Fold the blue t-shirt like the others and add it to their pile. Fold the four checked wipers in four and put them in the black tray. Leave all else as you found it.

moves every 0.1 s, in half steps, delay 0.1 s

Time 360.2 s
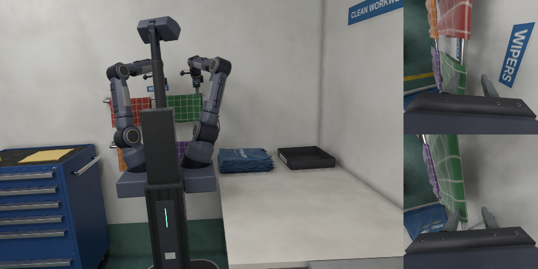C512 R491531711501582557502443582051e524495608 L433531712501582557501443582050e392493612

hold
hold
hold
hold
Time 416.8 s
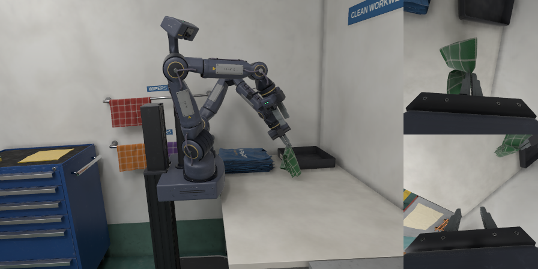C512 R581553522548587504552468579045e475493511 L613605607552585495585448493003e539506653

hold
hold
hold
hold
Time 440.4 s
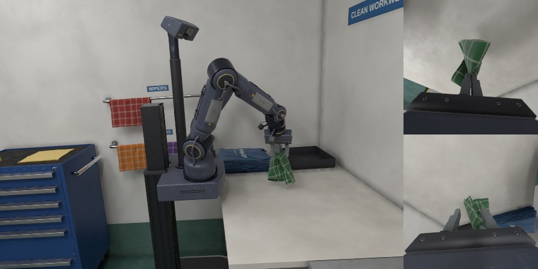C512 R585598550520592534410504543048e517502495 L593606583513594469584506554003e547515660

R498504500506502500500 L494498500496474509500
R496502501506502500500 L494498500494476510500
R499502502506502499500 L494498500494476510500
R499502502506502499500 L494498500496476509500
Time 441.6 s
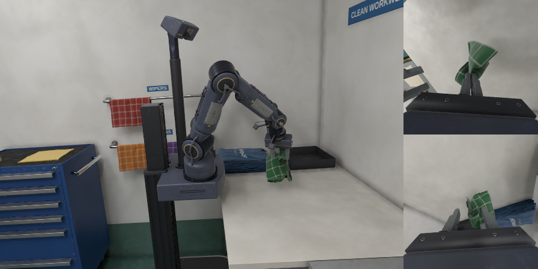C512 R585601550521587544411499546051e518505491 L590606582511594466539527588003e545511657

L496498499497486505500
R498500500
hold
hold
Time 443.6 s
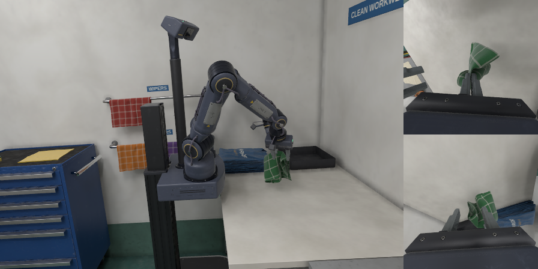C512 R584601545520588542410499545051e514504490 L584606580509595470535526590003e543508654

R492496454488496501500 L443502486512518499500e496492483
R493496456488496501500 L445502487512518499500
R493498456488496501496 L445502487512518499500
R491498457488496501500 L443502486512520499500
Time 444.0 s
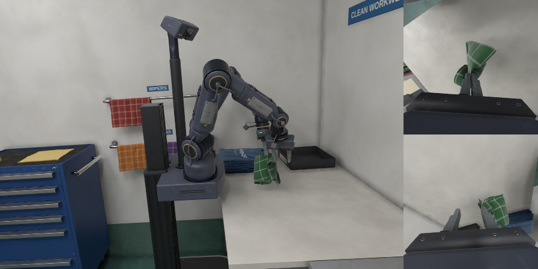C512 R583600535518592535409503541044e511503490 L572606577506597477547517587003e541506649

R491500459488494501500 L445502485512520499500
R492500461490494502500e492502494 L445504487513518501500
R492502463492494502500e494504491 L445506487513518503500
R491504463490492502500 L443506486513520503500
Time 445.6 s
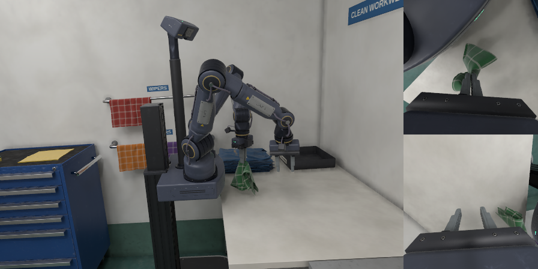C512 R579603514511597521404504529044e508503489 L544610569500600500574500567003e542505632

hold
hold
hold
hold
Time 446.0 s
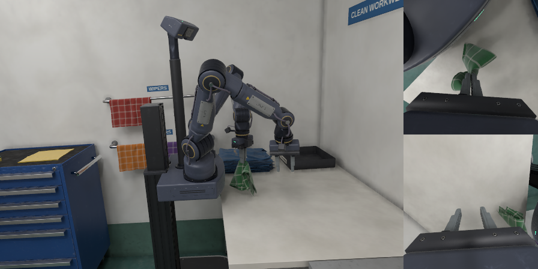C512 R579603514511597521404504529044e508503489 L544610569500600500574500567003e542505632

hold
hold
hold
hold
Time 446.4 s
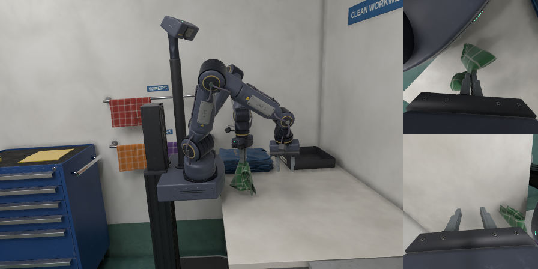C512 R579603514511597521404504529044e508503489 L544610569500600500574500567003e542505632

hold
hold
hold
hold
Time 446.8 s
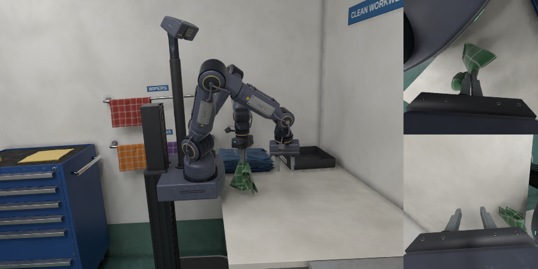C512 R579603514511597521404504529044e508503489 L544610569500600500574500567003e542505632

hold
hold
hold
hold
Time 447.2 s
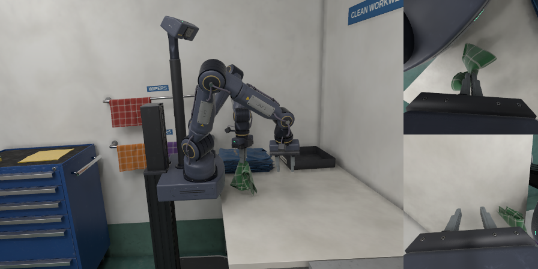C512 R579603514511597521404504529044e508503489 L544610569500600500574500567003e542505632

hold
hold
hold
L515508500
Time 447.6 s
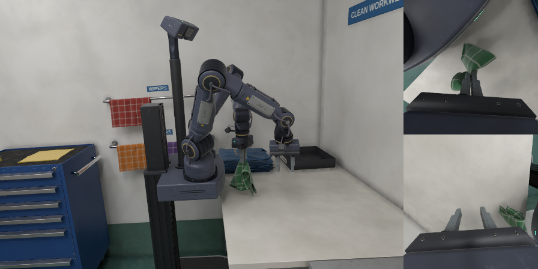C512 R579603514511597521404504529044e508503489 L544610569500600500574500567003e542505632

L531518498
L538524496
L538524496e529524493
L538522496
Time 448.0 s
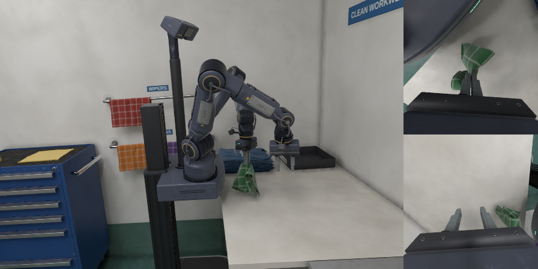C512 R579603514511597521404504529044e508503489 L550615568499600500574500567003e547509630

L536522497
L536522497
L538522496500502498500
L536522497500504500500
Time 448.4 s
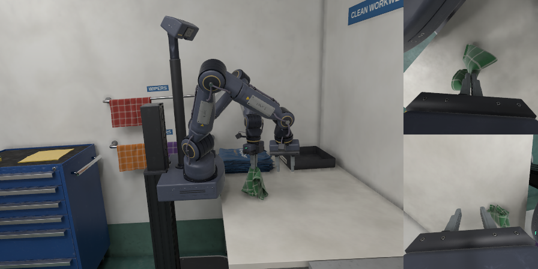C512 R579603514511597521404504529044e508503489 L559620567499600500574500567003e552514628

L536524497499504502500
L536524497499506502500
L536522497500506502500
L536522497500506502500
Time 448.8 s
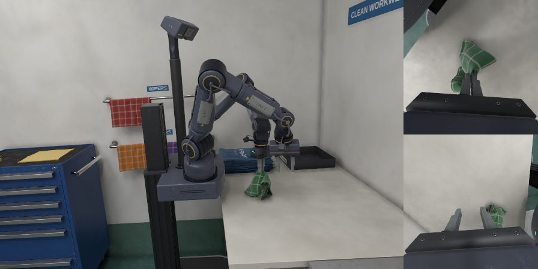C512 R579603514511597521404504529044e508503489 L567625566498600500577502564003e558520627

L536524497499506502500
L534524497499506502500
L534522497500506502500
L534522495499510502500
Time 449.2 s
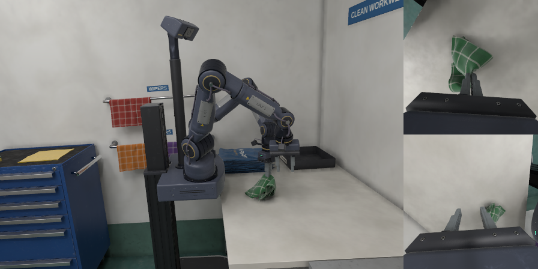C512 R579603514511597521404504529044e508503489 L575630565495600500579504561003e562526626

L534524495497516505500
L534526497498520507500
L534526497499522504500e527550501
L534526497499522504500e525550500
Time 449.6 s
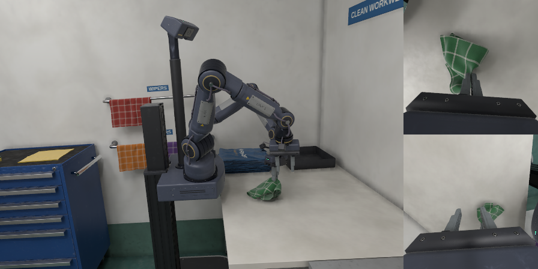C512 R579603514511597521404504529044e508503489 L582635564492600500585507552003e566533626

L532524496497522505500
L532526496497522505500
L530524496497520505500
L518514499499512502500
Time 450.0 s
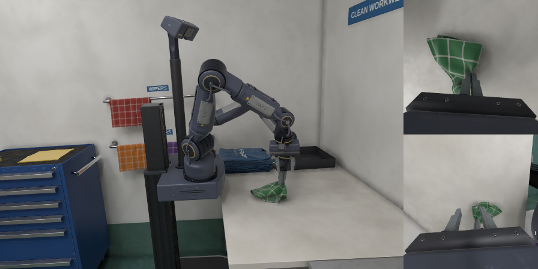C512 R579603514511597521404504529044e508503489 L590641563488599500592512538003e571543625

hold
hold
hold
hold
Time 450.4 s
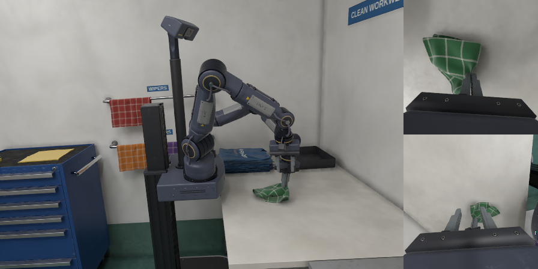C512 R579603514511597521404504529044e508503489 L592643563486599500594513533003e572546625

hold
L508508500499510502500
L518516499495520505500
L523522502496524507500
L523520502496524507500
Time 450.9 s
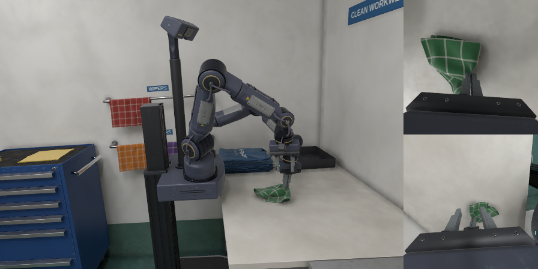C512 R579603514511597521404504529044e508503489 L594645562484599500595515526003e573549624

L521520501495522505500
L519518501497520505500
L511512501499514502500
hold
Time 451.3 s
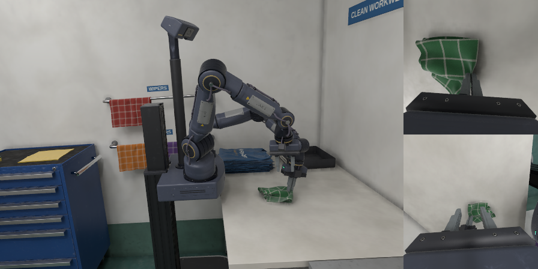C512 R579603514511597521404504529044e508503489 L600650563479598501597521508003e575558622

hold
L499498502
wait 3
L499498502
hold
hold
L494498501500500500510
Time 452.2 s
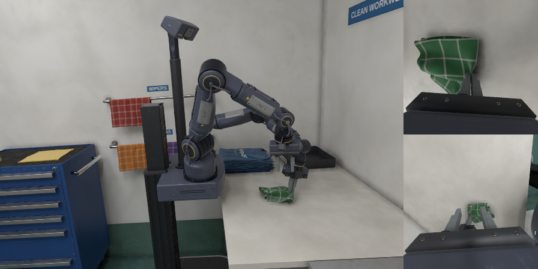C512 R579603514511597521404504529044e508503489 L600650563479598501598521507003e575558622

L488496501500500500521
L486496502
L488496501500500500531
L488496501
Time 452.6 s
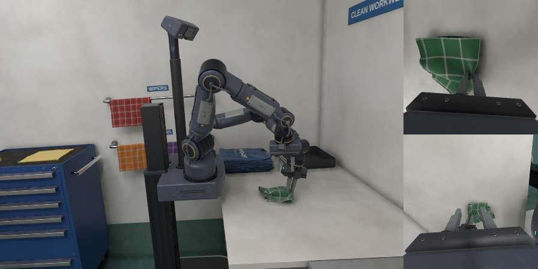C512 R579603514511597521404504529044e508503489 L598650562479598501598521507026e575557623

L488496501
L492496502
L497492503
L502470501
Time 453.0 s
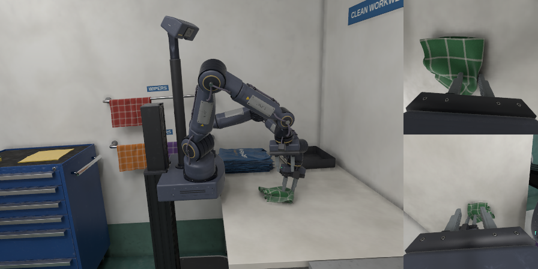C512 R579603514511597521404504529044e508503489 L596649562479598501598521507036e574556623

L504448501
L505446503497500497500
L502458508494500493504
L500470523493500489500
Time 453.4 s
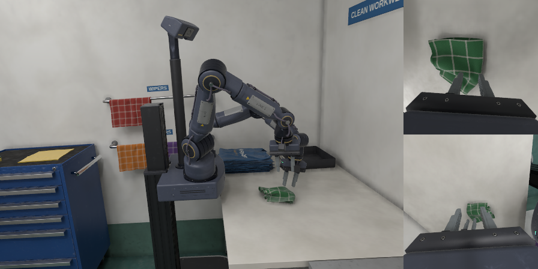C512 R579603514511597521404504529044e508503489 L597641562480598500598520507036e573551624

L498478540492500486507e492466558
L495484559489498482500
L490490567490498484500
L492494548
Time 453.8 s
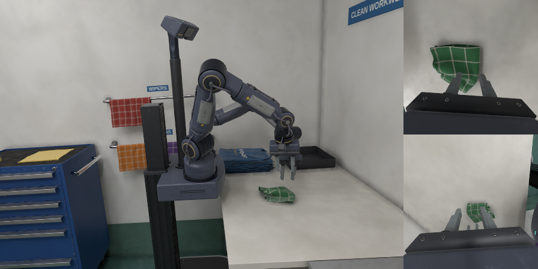C512 R579603515511597521404504529044e508503489 L597636572492599493599509507043e570540640

L494496518497500497500
L498498500
R498500500
hold
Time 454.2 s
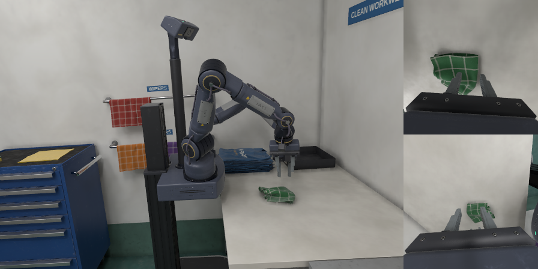C512 R579603514511597521404504529044e508503489 L596635576495599491600506507043e569539643

hold
hold
R503520518499502502500
R509544535497506505500
R513554542498508507500
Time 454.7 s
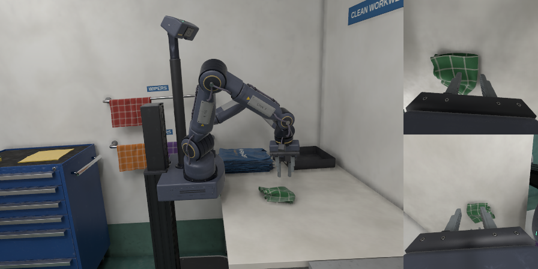C512 R580606517510598520405503530044e513505488 L596635576495599491600506506043e569539643

R515552542498508507500
R515550542497508505500
R515548542495508505500
R517546541495506505500
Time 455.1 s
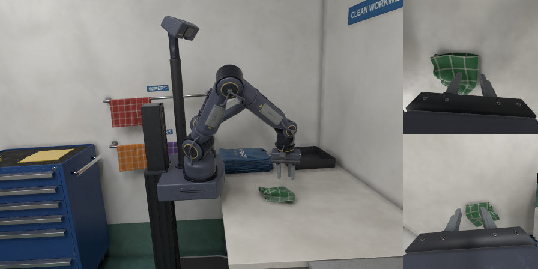C512 R583618525506598517407499536044e527511489 L596635576495599491600506506043e569539643

R519546543497506505500
R521546542498508507500
R523544542496508507500
R525542541496508507500
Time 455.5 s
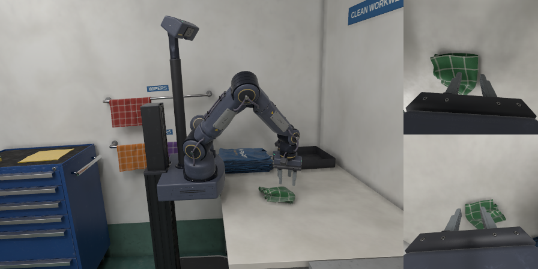C512 R587627533502599515408496540044e538516492 L596635576495599491600506506043e569539643

R526540545496508507500
R528538544494508508500
R527536541494508508500
R517522527497506505500
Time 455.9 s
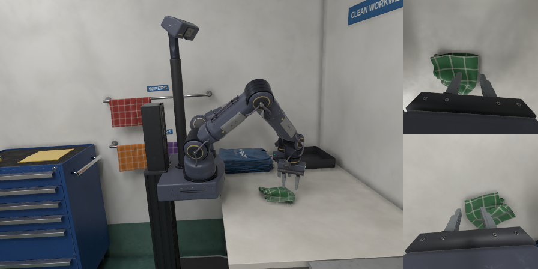C512 R593636542497599511411492546044e551524500 L596635576495599491600506506043e569539643

R504508509
hold
hold
R478496502499496494497 L501506504500496500500
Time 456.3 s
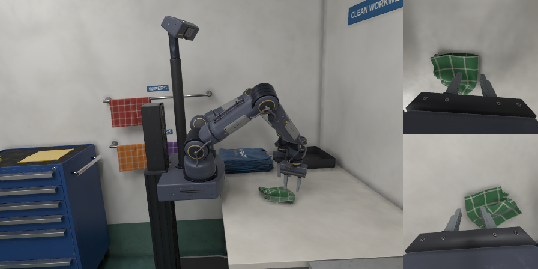C512 R595639546495599510413490548044e555527504 L596635576495599491600506506043e569539643

R458496505498492490500e482476503 L502512508500492500500
R450496507495490489500e479470507 L501516510500490500500
R452498506495490489500 L502516508500488500500
R454498508495492489500 L502516508502490500500
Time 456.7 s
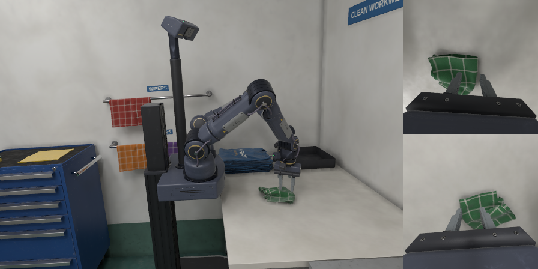C512 R588639546501600508410498543041e550520506 L597638577495599491599506512043e569540643

R456498507495492489500 L502516508501490498500
R457500509496492491500 L501518506500492498500
R457504509496494493497 L501518504500494500500
R459514510 L503518505500496500500
